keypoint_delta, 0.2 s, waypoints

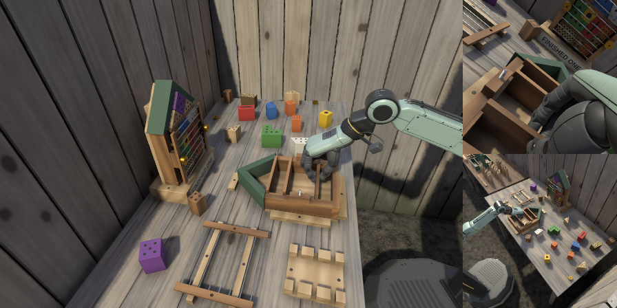R 210 554 606, -1 100 2, -96 -1 27, 3, tips 19 46 149, 31 68 150, 9 68 150, -13 52 67. Base. Camera 637, -6 59 80, 99 10 0

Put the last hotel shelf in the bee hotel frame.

R500508500495501501504501499t500511496i498496498m500494497r500500500
